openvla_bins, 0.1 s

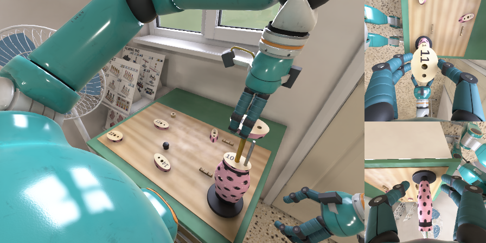R 265 232 413, -46 45 77, -56 52 -64, 64, tips 0 -41 145, 12 40 147, -12 40 147. L 137 -1 350, -6 73 68, 59 -53 61, 48, tips 0 32 145, 12 -31 146, -12 -33 147. Base. Camera 564, -1 -78 -63

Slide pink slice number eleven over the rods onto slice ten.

128 128 128 128 128 128 131 128 128 128 128 128 128 128 128 128 128 134 133 128 128 128 66 128 128 128 128 128 128 128 128 128 128 128 128
